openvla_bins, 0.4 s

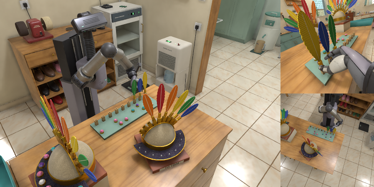R 16 -31 1347, 77 64 -7, -49 51 -71, 14, tips 13 21 105, 13 58 106, 6 37 62, -8 34 55. Base. Camera 839, -1 -81 -58

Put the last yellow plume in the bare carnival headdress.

134 133 127 129 129 129 44 128 128 128 128 128 128 128 128 128 128 128 128 128 128 128
